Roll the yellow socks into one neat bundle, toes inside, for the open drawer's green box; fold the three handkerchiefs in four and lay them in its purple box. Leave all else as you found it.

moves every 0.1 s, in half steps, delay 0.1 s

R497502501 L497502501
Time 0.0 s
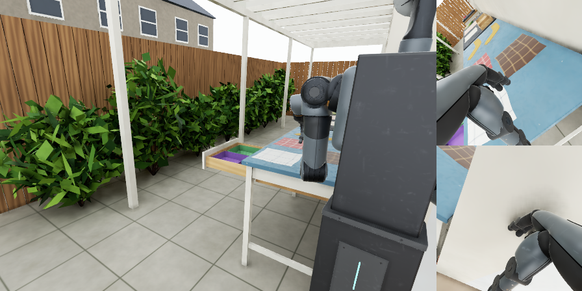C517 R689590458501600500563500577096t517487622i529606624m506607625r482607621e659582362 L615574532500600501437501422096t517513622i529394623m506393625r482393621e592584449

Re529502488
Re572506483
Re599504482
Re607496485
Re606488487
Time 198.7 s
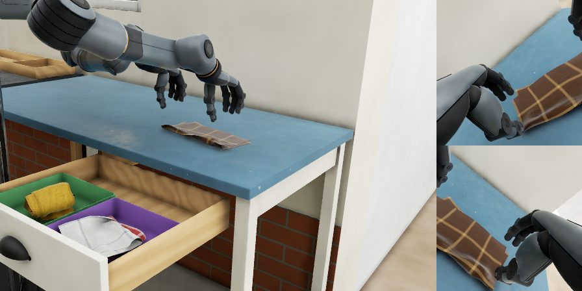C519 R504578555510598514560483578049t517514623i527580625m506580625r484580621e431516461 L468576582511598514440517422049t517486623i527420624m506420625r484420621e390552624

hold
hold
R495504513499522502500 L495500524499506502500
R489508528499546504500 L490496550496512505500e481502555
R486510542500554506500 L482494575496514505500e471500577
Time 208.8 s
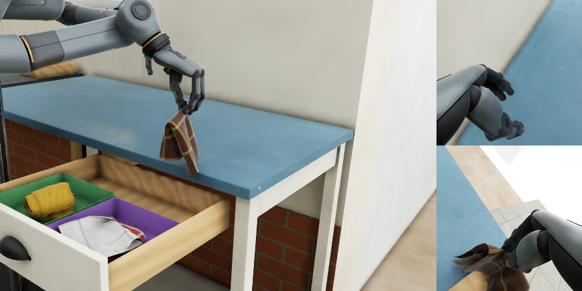C519 R483564501506600499599494492000t517535625i524551625m506553626r487547621e375530465 L452569654500600500410500457049t517486623i527420624m506420624r484420621e346521681

R451516404502462501500
R441520409499462502500
R434522415499460502500e439390475
R431524416499460502500e450412491
R431526416499462502500e459444506
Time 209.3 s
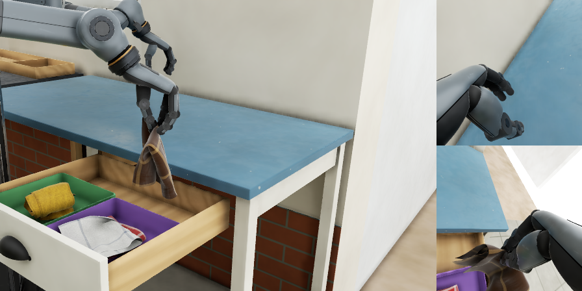C519 R467569476504600501595496530000t517535625i524551625m506553626r487547621e356502457 L452569654500600500410500457049t517486623i527420624m506420624r484420621e346521681

R431526418499462502500e470482516
R429526423499460502500e472518528
R424524430501458503500e477546538
R414524444501458503500e480556546
R405528462499458504500e480556552
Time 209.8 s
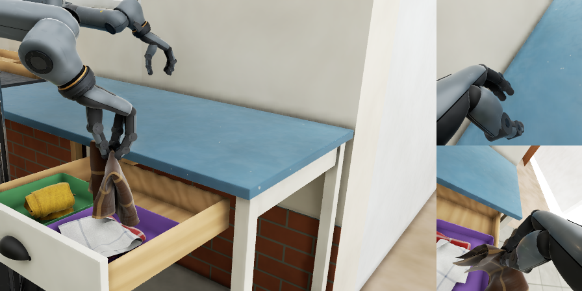C519 R444575454502600501576498565000t517535625i524551625m506553626r487547621e348507466 L452569654500600500410500457049t517486623i527420624m506420624r484420621e346521681

R403538480499458504500e483556556
R409548497499460504500e491558557
R445572515499474504500e509572561
R488594532e524574554
R522600549495498509500e528558532
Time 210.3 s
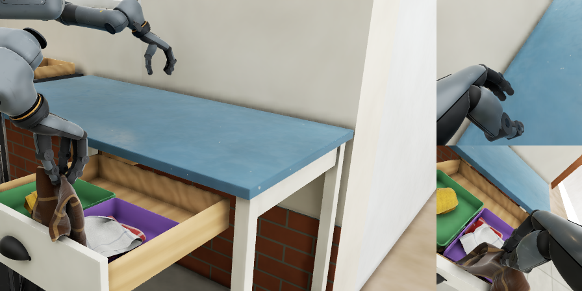C519 R430593455500600499560500580000t517535625i524551625m506553626r487547621e347524482 L452569654500600500410500457049t517486623i527420624m506420624r484420621e346521681

R540594558486498514500e528542517
R548584565482498514500
R549578568482500514500
R548576565482500514500
R545572562482500513500
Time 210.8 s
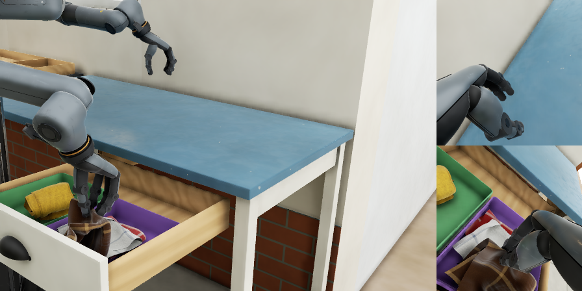C519 R441613470488598485558519579000t516535625i524551625m506553626r487547621e357535486 L452569654500600500410500457049t517486623i527420624m506420624r484420621e346521681

R538558551482500513500e539528504
R531542542482498513500
R526528533482498513500
R520516527483500511500
R511506515489500506500t502516494i500495498m500497497r500505501
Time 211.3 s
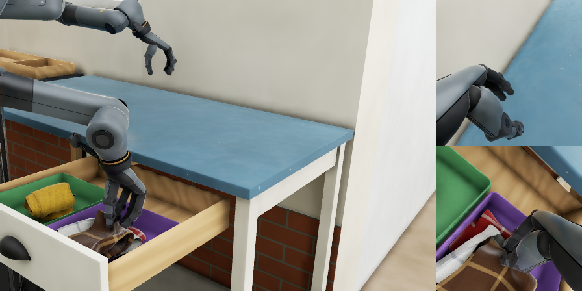C519 R449624481477592468554540574000t516535625i524551625m506553626r487547621e366542488 L452569654500600500410500457049t517486623i527420624m506420624r484420621e346521681

R502502505t501502498i501508501m500508499r499510501
R500500500t500492499i501514501m500513499r498522502
Rt500488500i501515500m500512499r499515500
R500500500t500488500i501514499
Rt500495500i501506499r500503499
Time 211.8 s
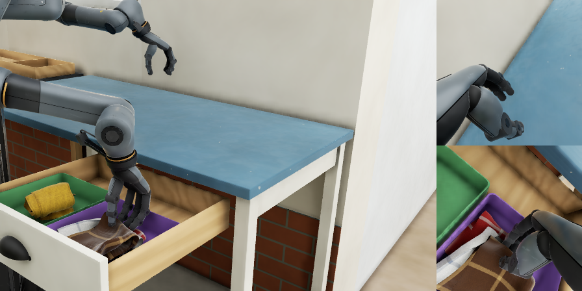C519 R449623482476591467554541574023t517527624i525566625m506567625r486566622e367542488 L452569654500600500410500457049t517486623i527420624m506420624r484420621e346521681

hold
Ri500499500
hold
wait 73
R503478503508500495500t500499500i500501500m500501500r500501500
R506454507515502489500t500497500i500503500m500503500r500503500 Lt500502500i500498500m500498500r500498500
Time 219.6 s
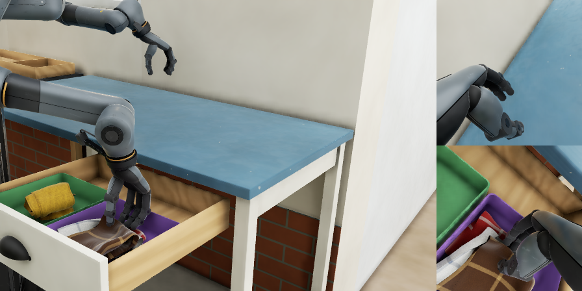C519 R449621482477593470555538575025t517526624i525568625m506568625r486568621e366542488 L452569654500600500410500457049t517486623i527420624m506420624r484420621e346521681

R505448504513506488500t500492500i501508500m500508500r499508500 Lt500508500i501492500m500492500r499492500
R500450500510512491500t500487500i501513500m500513500r499513500 Lt500513500i501487500m500487500r499487500
R497442497508516490500t500483500i502516500m500515500r499515500 Lt500517500i502484500m500483500r499485500
R495434492508518490500t500482500i502518500m500517500r498517500e468486516 Lt500517500i502483500m500482500r499486500
R491434477508516490500t500481500i502518500m500518500r499516500e470484512 Lt500515498i501486499m500485500r499488500
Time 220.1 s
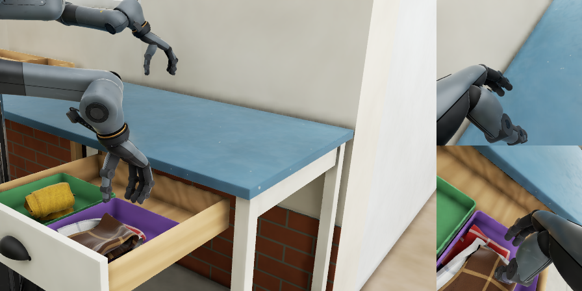C519 R449605482485597481566524571061t517508624i527586625m506585625r484585622e358538489 L452569654500600500410500457085t517504624i528402625m506402625r483404621e346521681

R486438463508516490500t500484500i501515500m500519500r498519499e471482504
R480446452509516493500t500485498i501511499m500516500r499516499e472480500 Lr499494500
R476454444509516493500i501506499 Lr500496500
R476458439508516490500i501506498
R475460441508516490500t500497499
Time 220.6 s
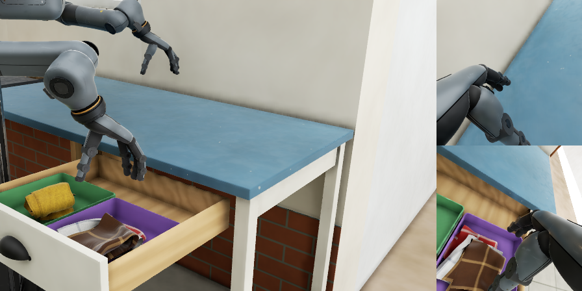C519 R444590469491599491578512562096t517488622i529603624m506606625r482606621e350533490 L452569654500600500410500457096t517513622i529394624m506393625r482393621e346521681

R478464446508516490500
R479470454508516490500i500501500
R485478462507518492500
R489486472507516492500
R493494485
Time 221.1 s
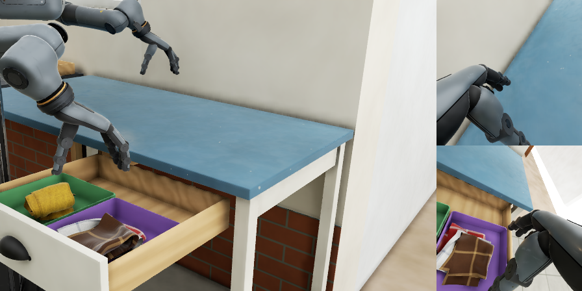C519 R440581457500600500587500549096t516487622i529607623m506607625r482607621e347530491 L452569654500600500410500457096t517513622i529394624m506393625r482393621e346521681

hold
R500502500500502500500
hold
R500502500500500500500
hold
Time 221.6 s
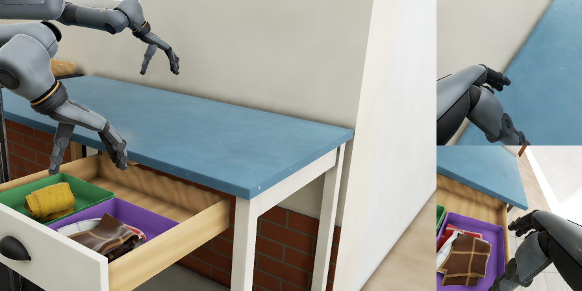C519 R440581457500600500588500548096t516487622i529607623m506607625r482607621e346530492 L452569654500600500410500457096t517513622i529394624m506393625r482393621e346521681

hold
hold
hold
hold
hold
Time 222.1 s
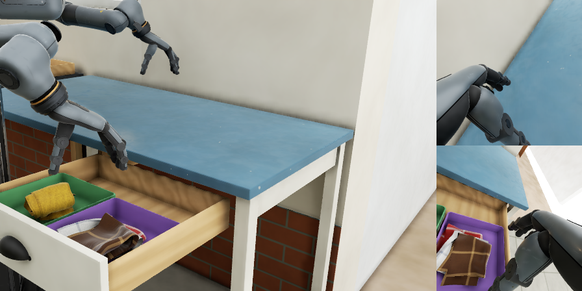C519 R440581457500600500588500548096t516487622i529607623m506607625r482607621e347530492 L452569654500600500410500457096t517513622i529394624m506393625r482393621e346521681

hold
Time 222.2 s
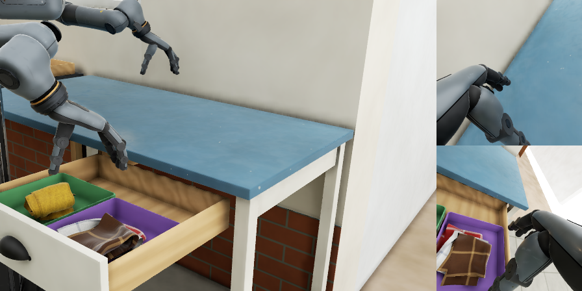C519 R440581457500600500588500548096t516487622i529607623m506607625r482607621e347530492 L452569654500600500410500457096t517513622i529394624m506393625r482393621e346521681

hold
hold
hold
hold
hold
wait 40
done
